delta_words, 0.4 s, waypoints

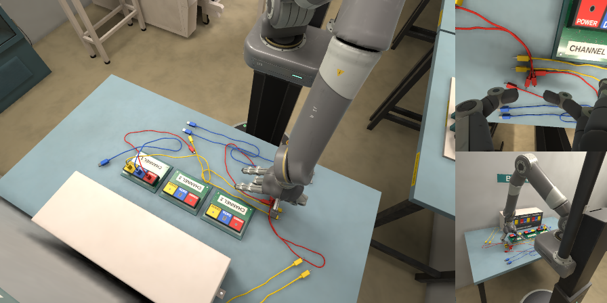R 170 769 267, 5 99 9, -91 0 42, 43, tips 0 -35 158, 30 125 157, 0 32 160, -30 124 157. Base. Camera 839, 1 87 49, 100 -1 0

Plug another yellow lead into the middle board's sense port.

R right 1 down 16 away 3 tipaway 1 close 5t500502500i500497503m500493497r500497502 B500500500
